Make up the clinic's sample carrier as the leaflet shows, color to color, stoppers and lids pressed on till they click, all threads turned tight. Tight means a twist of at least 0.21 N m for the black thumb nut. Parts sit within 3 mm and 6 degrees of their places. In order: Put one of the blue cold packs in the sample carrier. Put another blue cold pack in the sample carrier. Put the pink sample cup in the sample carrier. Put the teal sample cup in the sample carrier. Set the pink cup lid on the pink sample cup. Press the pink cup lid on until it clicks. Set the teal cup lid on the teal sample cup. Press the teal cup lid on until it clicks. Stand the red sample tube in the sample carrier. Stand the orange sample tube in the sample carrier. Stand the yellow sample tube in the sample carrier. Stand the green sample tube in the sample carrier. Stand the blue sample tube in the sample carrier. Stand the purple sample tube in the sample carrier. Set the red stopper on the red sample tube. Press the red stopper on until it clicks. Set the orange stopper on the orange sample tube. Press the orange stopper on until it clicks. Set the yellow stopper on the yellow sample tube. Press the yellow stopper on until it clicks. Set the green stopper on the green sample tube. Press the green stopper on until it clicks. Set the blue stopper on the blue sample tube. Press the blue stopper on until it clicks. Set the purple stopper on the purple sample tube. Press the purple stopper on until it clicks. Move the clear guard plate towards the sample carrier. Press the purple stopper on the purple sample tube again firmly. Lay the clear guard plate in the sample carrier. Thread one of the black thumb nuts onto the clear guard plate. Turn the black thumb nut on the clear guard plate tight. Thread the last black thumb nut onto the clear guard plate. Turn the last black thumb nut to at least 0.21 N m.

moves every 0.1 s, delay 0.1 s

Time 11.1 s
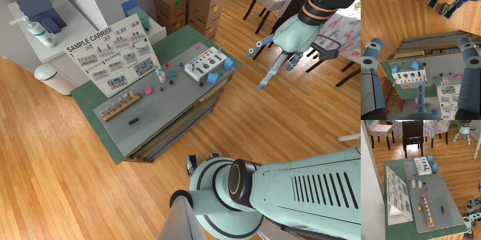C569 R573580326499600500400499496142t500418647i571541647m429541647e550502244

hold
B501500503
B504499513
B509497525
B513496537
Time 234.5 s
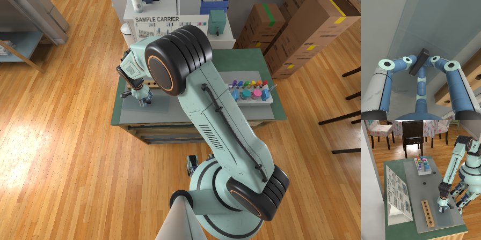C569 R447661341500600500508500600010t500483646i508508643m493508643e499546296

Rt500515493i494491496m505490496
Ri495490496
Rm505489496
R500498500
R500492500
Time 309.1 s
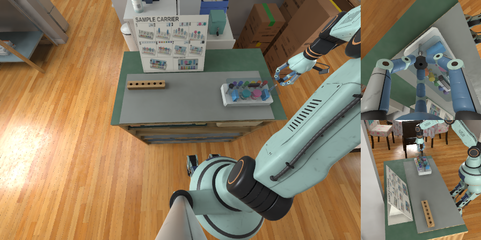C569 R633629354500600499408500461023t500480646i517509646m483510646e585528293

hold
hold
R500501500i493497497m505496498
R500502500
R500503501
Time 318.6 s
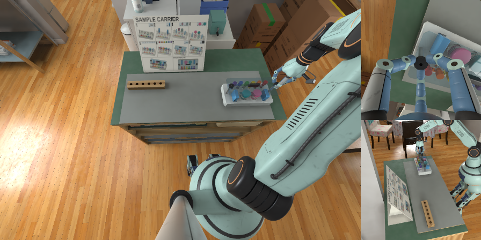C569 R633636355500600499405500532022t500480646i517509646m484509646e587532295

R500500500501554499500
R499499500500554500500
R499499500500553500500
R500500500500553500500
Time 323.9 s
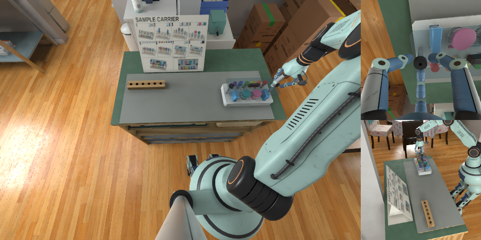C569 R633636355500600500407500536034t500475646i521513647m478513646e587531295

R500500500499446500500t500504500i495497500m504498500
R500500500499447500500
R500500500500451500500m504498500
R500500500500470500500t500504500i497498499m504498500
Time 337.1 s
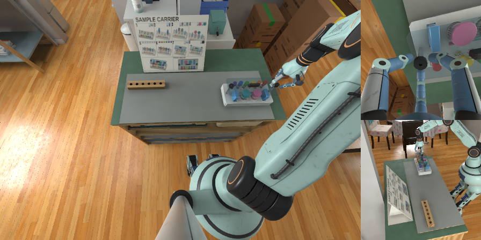C569 R633637355500600500413500548034t500475647i522513646m479513646e587532295

R500500500499448500500t500506500i495497500m504497500
R500500500500449500500t500503499i496498499m503498499
R500500500500452500500t500513495i484491493m515491493
R500500500500470500500t500505500i496498500m504498500
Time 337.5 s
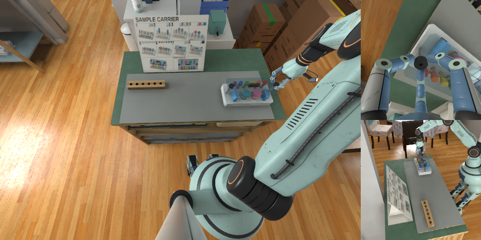C569 R633637355501600500404500472027t500479646i519511646m481511646e587531295

Rt500500501i500499500m500500501
R500499500500499500500t500511495i486491492m514493493
Rt500522487i472483480m527485481
R500500500500503500500t500527482i467480473m533482473
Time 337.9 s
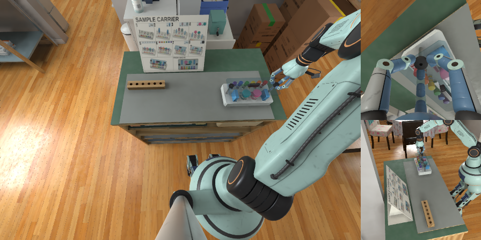C569 R633637355501600500410501456022t500481646i516510645m484509645e587531295

R500500500500522500500t500526484i468480474m532482475
R499499500500542500500
R499499500500551500500m530482476
R500499500501552500500
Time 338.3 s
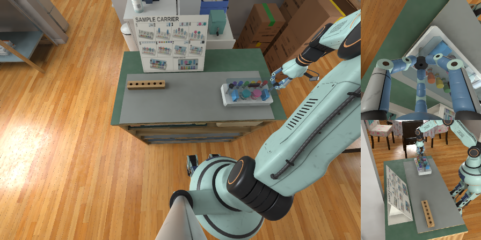C569 R633637355500600499400500497020t500482645i516509645m485509644e587532295

R499499500501553500500
R499499500500553500500
R499499500500552500500
R499499500500553499500
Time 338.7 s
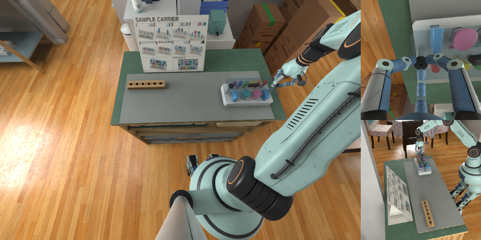C569 R633637355500600499429500570020t500482645i516509645m485510644e587532295

R499499500500553499500
R499499500500552500500
R499499500501552500500i467483475m530481476
R499499500501553500500
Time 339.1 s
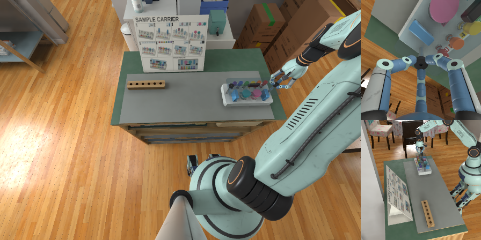C569 R633637354499600499501501600020t500482645i516509645m485510644e587532295

R499499501500552500500
R499499501500552500500
R499499501500553499500
R499499500500552499500
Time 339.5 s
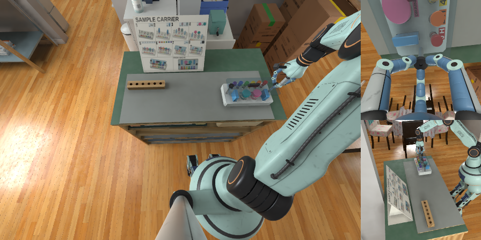C569 R633637354499600500573501568020t500482645i515510645m484509645e587532295

R499499500501552499500i469481475
R500499501501549499500
R500499501500539500500
R499499501500526500500
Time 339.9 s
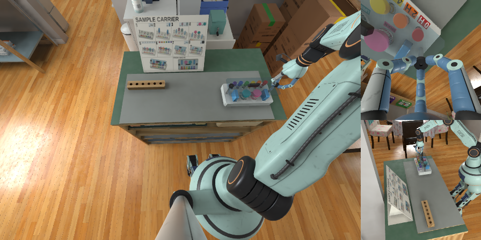C569 R633637355500600500600500500020t500482645i515510645m484509645e587531295

R499499501500521500500
R500499501500520500500
R500499501500519500500
R499499501500519499500
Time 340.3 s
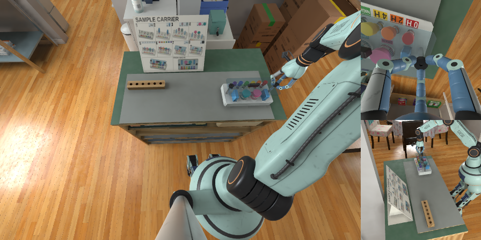C569 R633637355500600500595500468020t500482645i516509645m485509645e587532295

R500499501501519499500
R500499501501519500500
R500498501500519500500
R500498501500519500500
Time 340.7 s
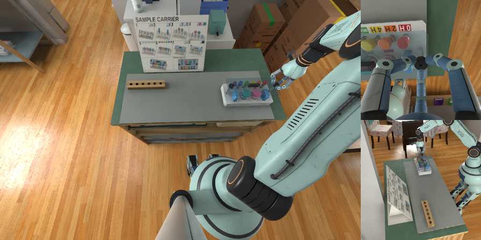C569 R633637354500600501581500442020t500482645i516509645m485510645e587531295

R500499501500519500500
R500499501500520499500
R500498501500520499500
R500498501500519500500i465485475m528478476
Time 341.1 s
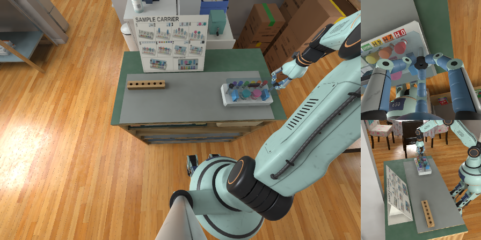C569 R633637354500600500561500420020t500482645i518507645m487511645e587531295

R501499501501514500500
R501499501501509500500i464487474m526476476
R501498501500507500500
R501499501500507500500
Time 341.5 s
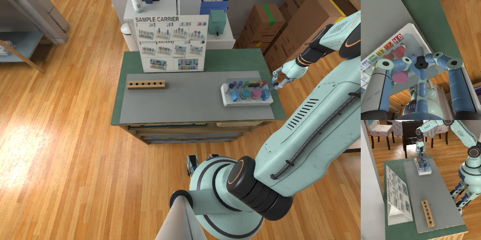C569 R633637354500600501544500410020t500482645i518507645m487512644e587531295

R501499501500507500500i463487473m525476476
R501498501500507500500
R501499501500507499500t501525485i463488474m525475477
R501499501500507499500
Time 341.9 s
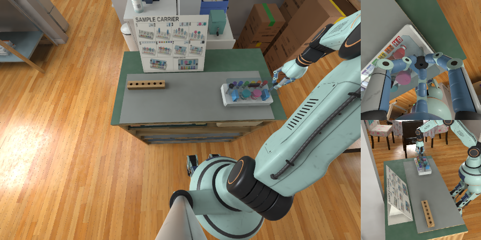C569 R633637354500600500535500406020t500482645i518507645m487511644e587531295

R501498501500507500500
R500500500500499500500i462489473m525474476
hold
hold
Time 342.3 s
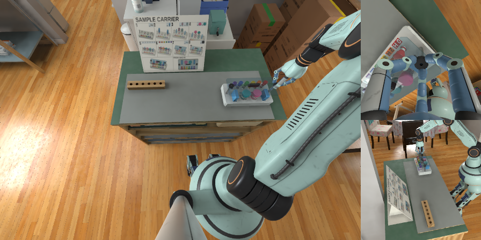C569 R633637354501600500533500406020t500482645i518508645m487511644e587531295

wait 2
Rt501518490i472490483m520481484
Rt500506498i491497497m506494497
Rt500499500i501501500m499500500
Rt500497500i502502500m497501500
R500501500499500501500t500496500i503502500m496501500
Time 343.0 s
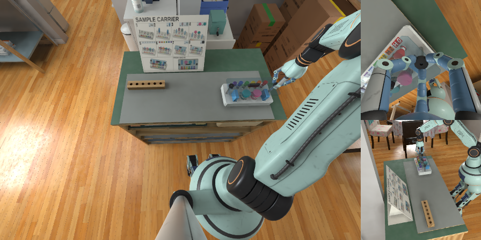C569 R633637354501600500533500406025t500480645i520509646m485512645e587531295

Ri502502500
R500500500m498501500
Rt500498500i501502500m497501500
R500499500t500497501m496501501
R500496500i501502501m496501502
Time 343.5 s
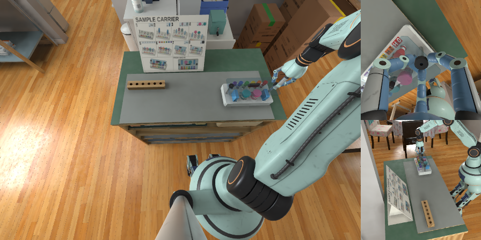C569 R633637354500600499533499406031t500476646i522511646m481513645e587531295

R500493500t500498501i501502501m496500502
R500490500
R500484500t500498500i501502500m498500500
R499471498
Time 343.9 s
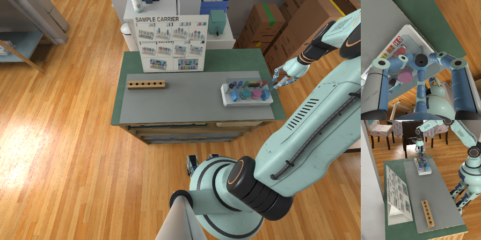C569 R633633354500600499533500406036t500474647i523513647m477513647e586530294

R497462494i501501500
R492461487
R488466481
R485476476
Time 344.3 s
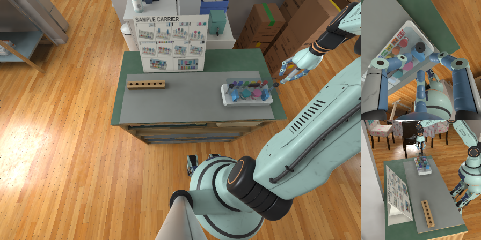C569 R630618350500600500533500406039t500472646i524514647m476514647e580521286

R484486475
R487494480
R491498486
R496499493
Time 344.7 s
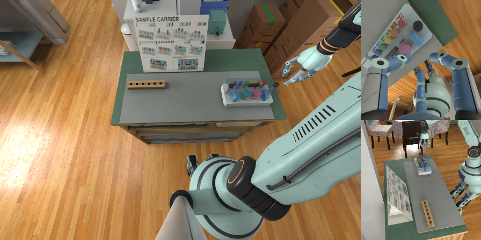C569 R624612341500600500533500406039t500472646i524514647m476514647e574515279

R499500498
hold
hold
hold
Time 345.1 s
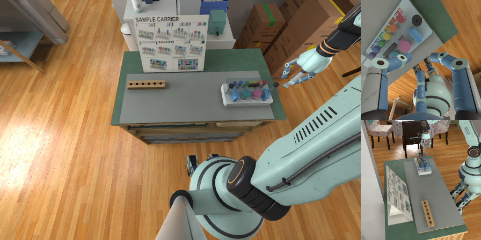C569 R624612340500600499533500406039t500472646i524514647m476514647e574514278

hold
hold
hold
hold
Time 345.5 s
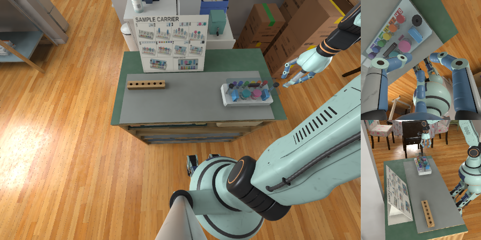C569 R624612340500600499533499406039t500472646i524514647m476514647e574515278

hold
hold
hold
hold
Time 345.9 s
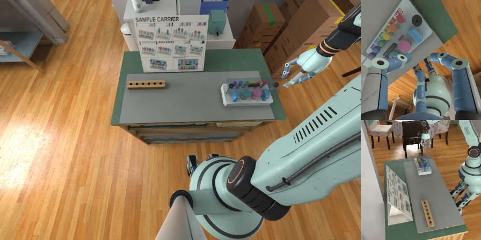C569 R624612340500600499533499406039t500472646i524514647m476514647e574515278

done
